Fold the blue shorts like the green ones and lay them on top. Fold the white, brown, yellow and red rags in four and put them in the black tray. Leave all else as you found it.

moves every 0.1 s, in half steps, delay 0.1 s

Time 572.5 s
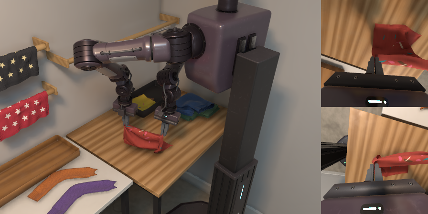C532 R508717531487599495408490538003e544621599 L463717550499600508592504461002e440600492

R500504493 L500504493
hold
hold
hold
R503500501
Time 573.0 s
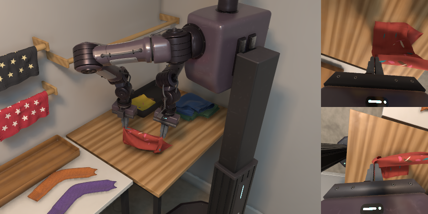C532 R508718530486599495408489538003e545624598 L462718549499600508592504461002e441601490

R504502507 L505500509
R509506518 L511504521
R514512534 L516512537
R517520546498502501500 L521520553
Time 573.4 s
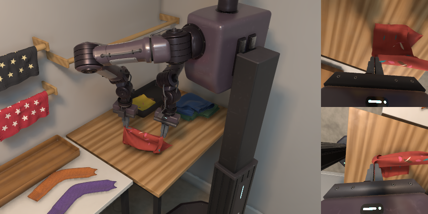C532 R508719533486599495408489538003e546624600 L463719552499600508592504462002e441602492

R519528550 L522526559500502500500
R517532546 L521532557
R515538540 L518538552500500500500
R515544536 L518544548
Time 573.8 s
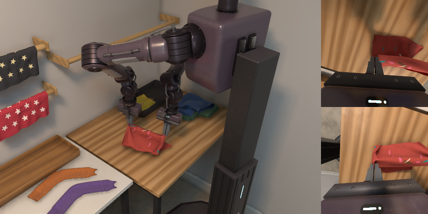C532 R512726543486599494409489539003e552625607 L468726565500600508592503461002e443608506

R513550532 L517548543
R511554529e511510503 L515552540e531534554
R510554524 L513552532
R508550516 L510548524
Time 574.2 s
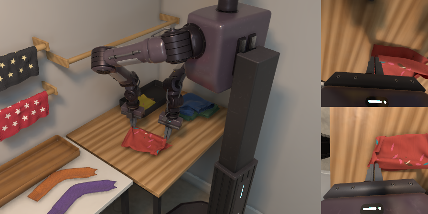C532 R514738550486599494409489539003e556627609 L471738575500600507592503461002e449616518

R506542513 L507542515
R504530507 L505530509
R504518502e510514496 L505518504
Re508510498
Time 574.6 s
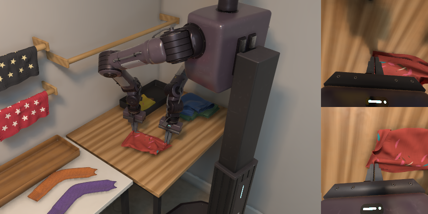C532 R514746553486599494409489539003e557631607 L472746578500600507592503461002e454622523

hold
hold
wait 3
R501498497 L499498498
hold
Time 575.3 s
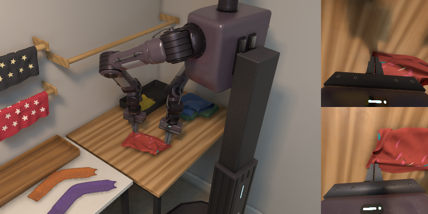C532 R515747553486599494409489539003e558632607 L472747578500600508592503461002e455623523

hold
hold
L504502502
L505508504500500500512
L504506502
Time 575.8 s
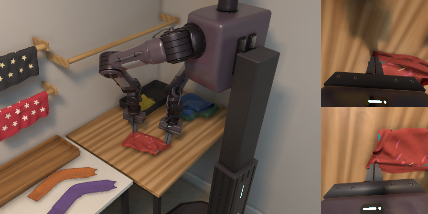C532 R514747553486599494409489539003e558632607 L472747578500600508592503461002e455623524

hold
hold
hold
L502496499
L502492499
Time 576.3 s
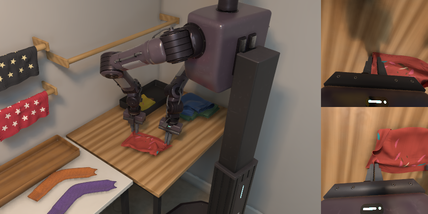C532 R514747553486599494409489539003e558632607 L472748578500600508592503461014e456624524

L502484499
L502474499500500500504
L501464497
L501460490501500502505
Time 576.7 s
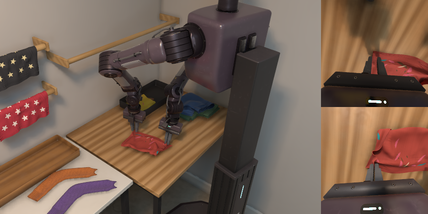C532 R514747553486599494409489539003e558632607 L472745578500600508592503461014e454622523

L501466478e482476485
L502474466501500502504
L506476449500500504500
L511474437501500506500
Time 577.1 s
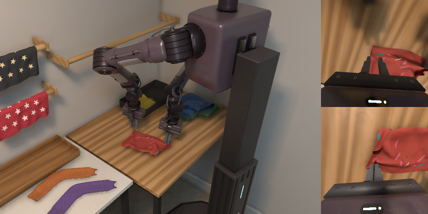C532 R514747553486599494409489539003e558632607 L471738574499600508592504461022e449617518

L516476434504500507500
L522484437504498507504
L532492441501500506500e492496472
L537498446500500504500e496500482
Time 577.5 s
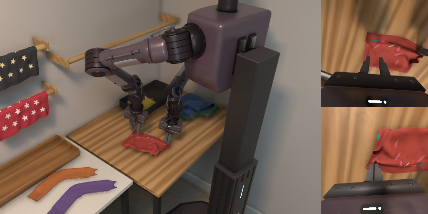C532 R514747552486599494409489539003e558632607 L474733560494599511592510462026e445614507

L540500450500500504500e497504480
L545504447500500504500e502516473
L546508446503500505500e505524466
L549512446502500503504e509532464
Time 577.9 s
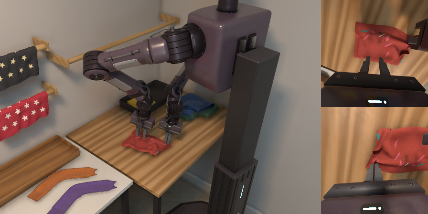C532 R514747553486599494409489539003e558632607 L482733548490599511591513462026e444615501

L548512452502500503500e510530475
L544514461502500503500
L536514471
L528510480499500503500e507518493
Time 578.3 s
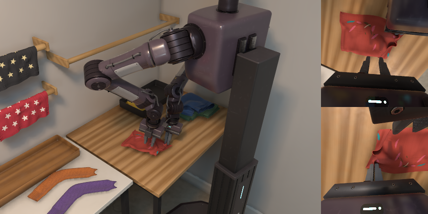C532 R514747552486599494409489539003e558632607 L492736537488598513591517462026e446621496

L515504491e507514493
hold
hold
hold
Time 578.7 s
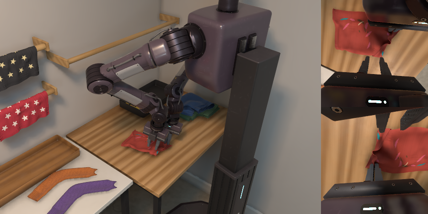C532 R514747553486599494409489539003e558632607 L496738535486598513591518462030e448624495

L502498499
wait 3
R503498501
Re499504503 Le498502497
Re499506506 Le497506495
Re500510507 Le494508494
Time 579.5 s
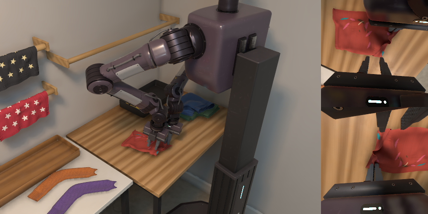C532 R515747553486599494409489539003e558633607 L496738535487598513591517462030e447624494

Re499512510 Le494510494
Re499512510 Le495514491
Re499514510 L503496501e494516490
R502496499e498516513 Le494518490
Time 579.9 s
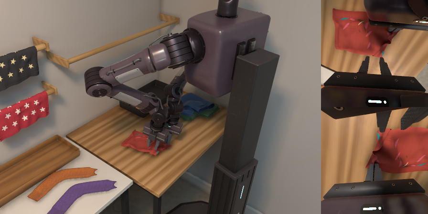C532 R515747553486599494409489539003e558635609 L496738535487598513591517462030e446627493

Re498520513 Le494520490
Re498520513 L502500499500500500500e494522490
Re498520513 Le494524490
Re497522511 Le495526491
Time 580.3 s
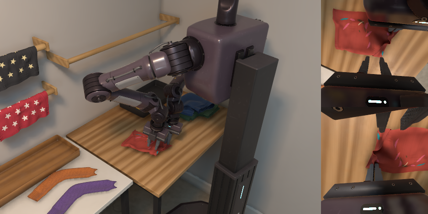C532 R514746553486599494409489539003e558639612 L496738535487598513591517462030e445631490

Re497522511 Le495526496
Re499522510 Le496526498
Re498520508 Le496526498
Re498520508 Le496526500
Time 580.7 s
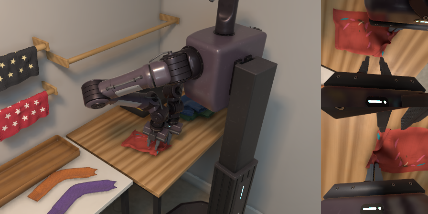C532 R514746553486599494409489539003e558644615 L496737535487598513591517462030e444637489

Re498522508 Le495526503
Re498522508 Le496526505
R503500501e497520507 Le495526508
R503500501e497520507 Le496526509
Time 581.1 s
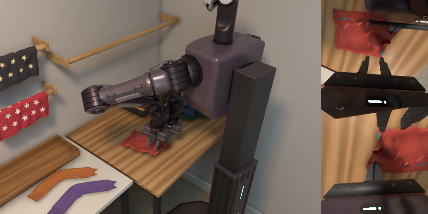C532 R514746553486599494409489539003e558649617 L496738535487598513591517462030e443643489

Re497520507 Le495526510
Re496520505 Le496524512
Re498516504 Le497520511
R502500499e498512504 L503500501e498514508
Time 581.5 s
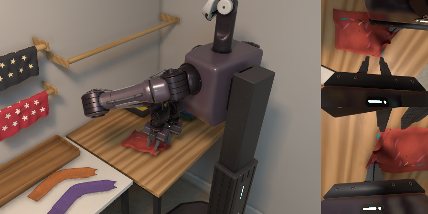C532 R514746553486599494409489539003e557653618 L496738535487598513591517462030e442649491

Re498508501 Le499508506
Re498506501 Le498506504
hold
hold
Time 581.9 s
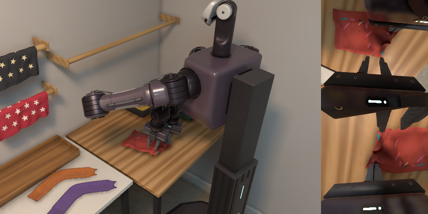C532 R514746553486599494409489539003e557655619 L496738535487598513591517462030e442651492

hold
hold
R507508500
R510516501500500500513
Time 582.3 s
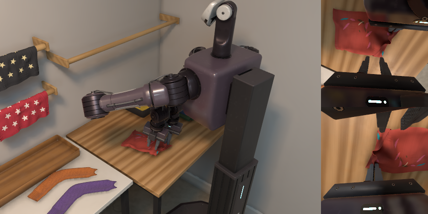C532 R514747553486599494409489539003e557655619 L496738535487598513591517462030e442651492

R510512501
R511502498500500500515
R510496496
R505490497
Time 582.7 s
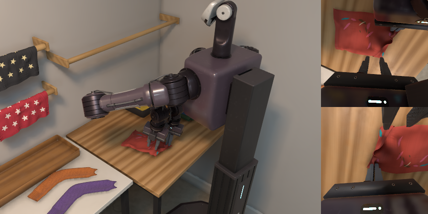C532 R516749553486599494409490539003e558656619 L496738535487598513591517462030e442651493

R503480498
R503470501
R502458503
R500452507500500500503
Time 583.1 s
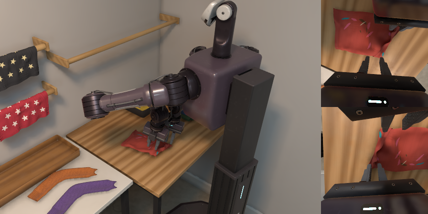C532 R516743553486599494409490539018e558654619 L496738535487598513591517462030e442651492

R488464512
R475478520501500497500
R460482530501500494500e482456497
R447480535501500494504e477450493
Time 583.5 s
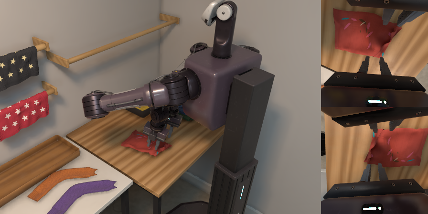C532 R512736556488599494408491539021e557650621 L496738535487598513591517462030e442651492

R440484537501500494500e484470493
R442490536500500496500e484482489
R443494537500500496500
R442496536501500494500
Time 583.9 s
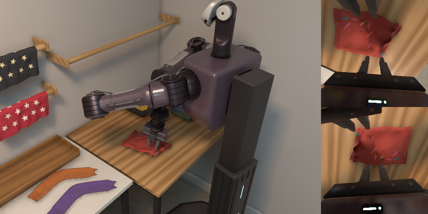C532 R499734565492600495408495539025e553642619 L496738535487598513591517462030e442652493

R444502535501502494500
R444510532499504494504
R444518532499506494500
R445524529500506496505
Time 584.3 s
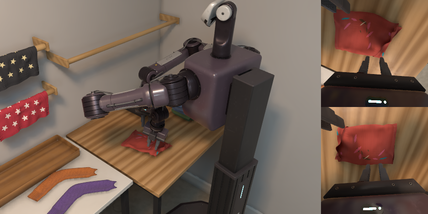C532 R486735572497600494409500541025e547641614 L496738535487598513591517462030e442652493

R450530526501506497500
R459530521501504497500
R470522516499504498500
R481516512
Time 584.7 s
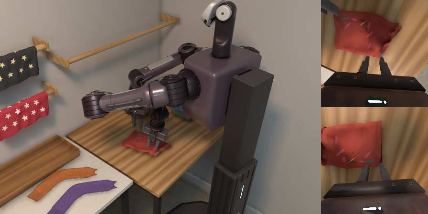C532 R475742578501600494410503544030e540644604 L495738535487598513591517462030e442652493

R490508506
hold
hold
hold
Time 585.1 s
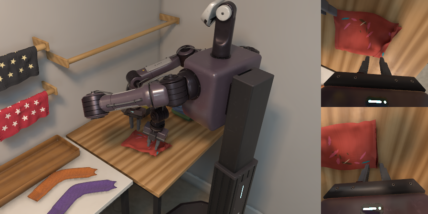C532 R472743579501600494411503545030e538646600 L496738535487598513591517462030e442652493

R504504502 L507500503498508497486e499484498
R506512506 L511502507494518494500e494478506
R506518506 L513502510493524493500e497482507
R505522504 L516504511492528491500
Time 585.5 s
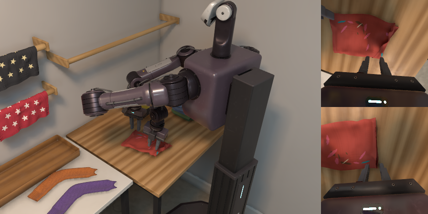C532 R473745580501600494411503545030e539647600 L497738536491599511587513453030e441649494

R503520501500500500500 L516504511492528491500
R504516500 L515504509492528491500
R504512500 L517506508490528492500
R503508501 L516508511490530492500
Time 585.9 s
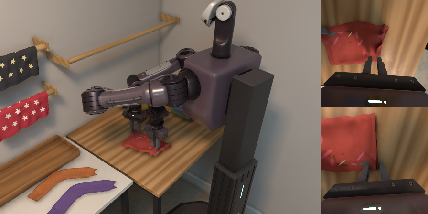C532 R473750580501600494411504545030e538649599 L500740538500600506576504435016e441648495

L517508513492530491500
R503502498500500500494 L516510511491528489500
L512512509492524491500
R504502500500500500489 L511514507494520494500
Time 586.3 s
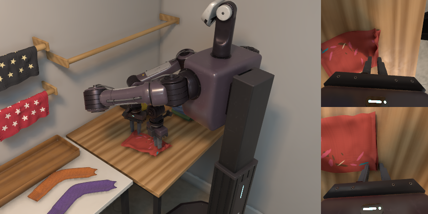C532 R473751580501600494411504545030e538650598 L503742541508600498559494420016e442649500

L509516504495514496500
R508502498500500500484 L506518501496508498500
R508502498 L503518501
R508502498 L503516501
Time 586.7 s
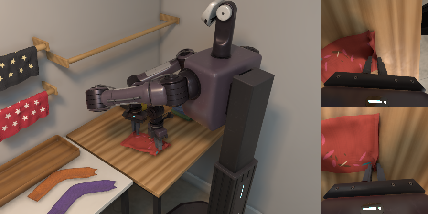C532 R473750580501600494411504545013e538650598 L504746541510599493551489415016e443651504

R510502496 L503512501
R510502496 L503510501
R508502498
hold
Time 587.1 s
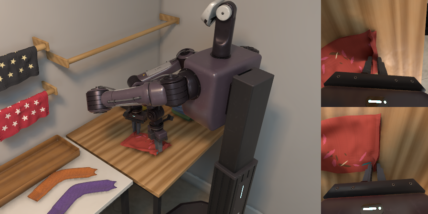C532 R474750579501600494411504545013e539650599 L504749541510599493551489415016e443653504

hold
L502500499
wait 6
L503500501
hold
hold
R506504499501502502495 L504498500500500500493
R506506499501502502494
